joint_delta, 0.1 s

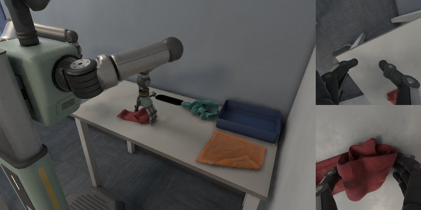R joints 100 30 -126 105 -56 1 -102, 492 -160 22, 1 3 -100, -10 -99 -3, 106, tips 0 -64 145, 23 59 147, 0 59 147, -23 60 147. L joints 114 56 -121 118 -75 6 -61, 457 303 134, 0 0 -100, 86 -51 0, 42, tips 0 31 145, 23 -103 129, 0 -29 147, -23 -103 129. Torso joints 680. Base. Camera -343 -773 726, 73 45 -52, 52 -85 -1

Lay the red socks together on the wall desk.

R499507500502504498499492t500504499i500496500m500496500r500496500 L500500500500500500500501t500500500i500500500m500500500r500500500 B500500500
